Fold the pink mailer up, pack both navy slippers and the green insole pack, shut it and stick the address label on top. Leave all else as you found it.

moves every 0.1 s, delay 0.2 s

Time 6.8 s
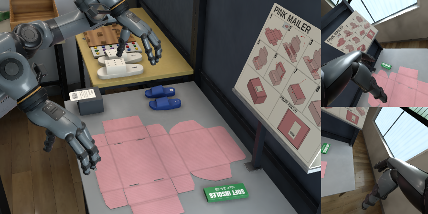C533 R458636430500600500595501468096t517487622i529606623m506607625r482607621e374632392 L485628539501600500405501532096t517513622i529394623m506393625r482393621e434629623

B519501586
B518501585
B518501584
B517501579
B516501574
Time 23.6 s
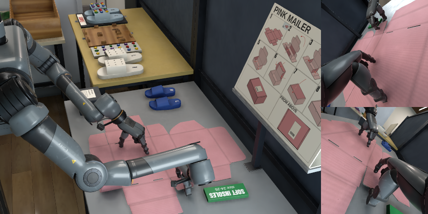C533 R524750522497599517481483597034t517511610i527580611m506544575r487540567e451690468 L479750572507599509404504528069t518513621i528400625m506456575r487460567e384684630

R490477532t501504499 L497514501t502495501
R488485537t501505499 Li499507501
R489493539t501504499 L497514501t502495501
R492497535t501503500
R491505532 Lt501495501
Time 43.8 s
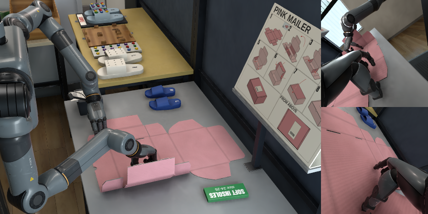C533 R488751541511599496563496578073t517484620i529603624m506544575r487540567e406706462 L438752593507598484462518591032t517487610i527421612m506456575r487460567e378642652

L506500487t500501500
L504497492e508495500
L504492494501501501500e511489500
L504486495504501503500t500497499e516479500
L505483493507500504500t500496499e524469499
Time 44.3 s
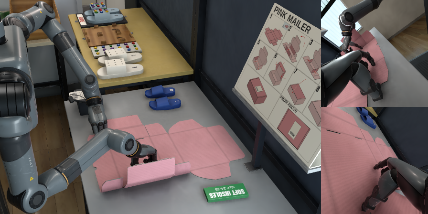C533 R488751542511599496563496578073t516484620i529603624m506544575r487540567e406706462 L439751590506599485462516591036t517490611i527421612m506456575r487460567e382640652

Re496499500 L506482491508500504500e534462495
L506483487506501503500t500496499e519477497
L506485487505501502500t500495498e491501502
L505490491503500501500e483509504
L501500503499499500500t500494498e489504502
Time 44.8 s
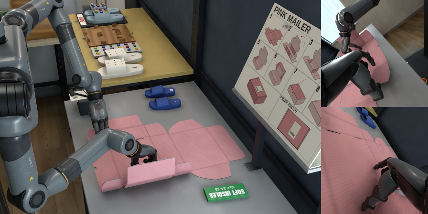C533 R488751541511599496563496578073t517484620i529603624m506544575r487540567e406705462 L440742586501600498462502593035t517490611i527421612m506456575r487460567e389629651

Rt507507502 L498508513495500498500t500495498e492501501
L496511519494500498500e487506502
L496516515493500497500t500501501
L497525508491500496500t500503501
L502519496492500497500
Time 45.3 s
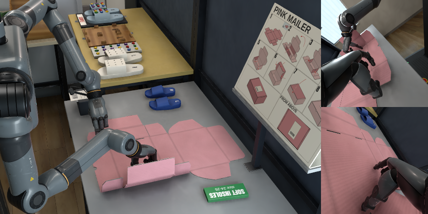C533 R488751541510599496563496578073t517484621i529603624m506544575r487540567e406706462 L439745592504600491462510592030t517484609i527421612m506456575r487460567e382633652

L507503484
L511487479
L510476478t500499500
Ri499488502 L510474479500500500500e515477500
L511476476e524476498
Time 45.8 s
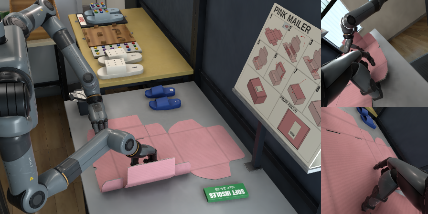C533 R488751541511599496563496578073t517484621i529603624m506544575r487540567e406706461 L441743584507599484462517591033t517488610i527421612m506456575r487460567e384637652

Re495498500 L512482472t500499500e539474492
Rt506507502 L513489468e560469484
Ri499486503 L513497468e569470472
L514507472t500499500e564480467
L512514474
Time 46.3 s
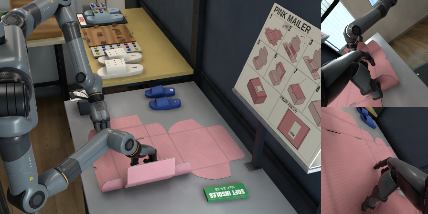C533 R488751541511599496563496578073t517484621i529604624m506544575r487540567e406706461 L445736569507598483462518591033t517487610i527421612m506456575r487460567e408622644

L509520479
L507519485
L505512492
L503499505
L503485520
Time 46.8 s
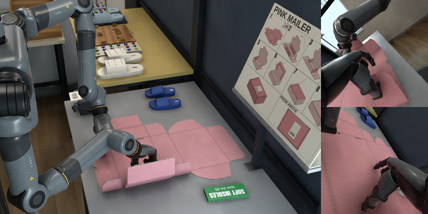C533 R488751541511599496563496578073t517484621i529603624m506544575r487540567e406705461 L449744559506598484462517591032t517487610i527421612m506456575r487460567e425624632

Rt505507501 L506481527
L512488527
L516495525t500501500
Rt505507502 L520498529
L527499537
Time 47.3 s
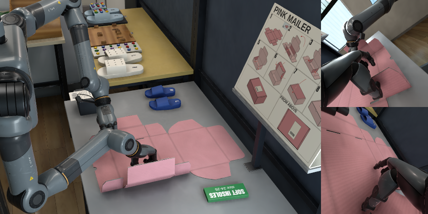C533 R488751541510599496563496578073t517484620i529604624m506544575r487540567e406705462 L453737570507598484462518591032t517487610i527421612m506456575r487460567e405628646

L535499541
L543500541e500520498
Rt506508502 L547501540e511516495
L548501540e518516492
L548501541e522517489
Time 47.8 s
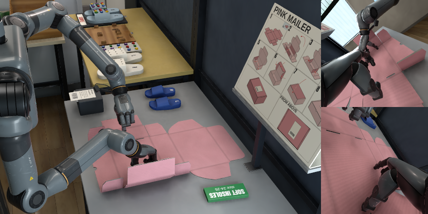C533 R488751541511599496563496578073t517484620i529603624m506544575r487540567e406706462 L475736593507598484462518591033t517488610i527421612m506456575r487460567e397642648

L546503541e526518486
L545506539e530519482
L535516530e529521479
L523526520
L511521510
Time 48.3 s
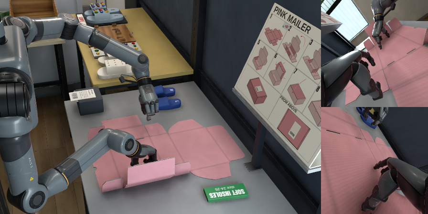C533 R488751541510599496563496578073t517484620i529604624m506544575r487540567e406706462 L496740611507598483462518591033t517488610i527421612m506456575r487460567e410652639

L504509504
L502502502
Rt505508502
hold
hold
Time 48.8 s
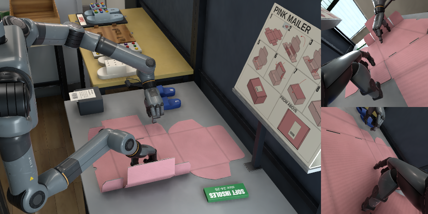C533 R488751541510599496563496578073t517484620i529604624m506544575r487540567e406705462 L497744612507598484462518591033t517488610i527421612m506456575r487460567e414657635

hold
hold
hold
hold
Rt505509503
hold
hold
hold
hold
hold
Rt505508502
hold
Rt505507502
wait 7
L502512499
L501522498
L501522498
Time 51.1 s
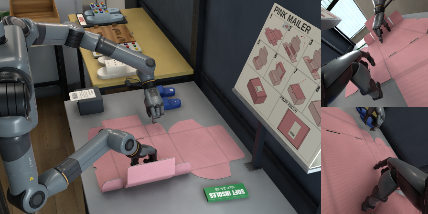C533 R488751541511599496563496578072t517485621i529603624m506544575r487540567e406705462 L497746612507598484462518591033t517488610i527421612m506456575r487460567e414657635

L502515497
L505508492
L507504487
L506500490
L504496494t500499500
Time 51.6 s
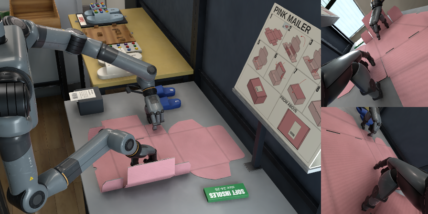C533 R488751541511599496563496578072t517485621i529603624m506544575r487540567e406705462 L498752609507599484462517591034t517489610i527421612m506456575r487460567e416662631

L504490495503500502500e500486508
L505484494506500503500t500497499e501479510
L505482491507500503500t500496499e502477509
L506483489507500503500
L507485487506500504500
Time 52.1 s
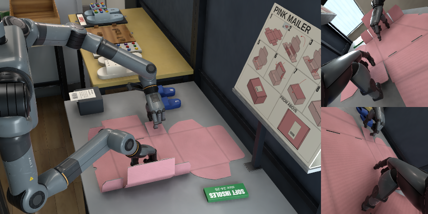C533 R488751541511599496563496577072t517485621i529603624m506544575r487540567e406706461 L499746607504600492461509592035t517490611i527421612m506456575r487460567e416654635

L506488489504501503500t500496498
L500499504499501500500t500495498
L494513520493500497500
L494526523489500496500t499498499
Rt505506501 L497529512489500496500t500502501
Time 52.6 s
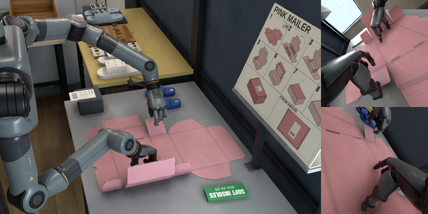C533 R488751541510599496563496577072t517485621i529603624m506544575r487540567e406706462 L498744610504600492462509592030t517485609i527421612m506456575r487460567e416652636

L503518493493500497500e504516490
L509501481
Rt505507502 L510484479
Rt505508502 L508476481
L509474481
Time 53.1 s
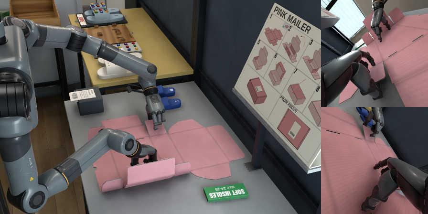C533 R488751541510599496563496578073t517484620i529603624m506544575r487540567e406706462 L500745604507598484462518591033t517487610i527421612m506456575r487460567e416658633

L511478477
L513484473e509487498
L513490469
L513498469
L513507470t499500500
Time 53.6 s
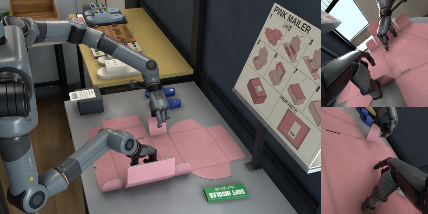C533 R488751541511599496563496578073t517484620i529603624m506544575r487540567e406705462 L504736591507598484462518591033t518488610i527421612m506456575r487460567e419651634

L512515474
L509520479
L506516488
L502508496
L492494509e493489512
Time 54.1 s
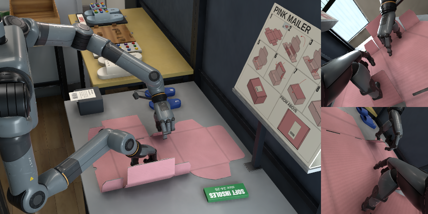C533 R488751541510599496563496578073t517485620i529603624m506544575r487540567e406706462 L508742579507598484462518591033t517488610i527421612m506456575r487460567e424656627

L479484518
L465485515t501500499
L452493508
L447498504t501500500e464480527
L449499506
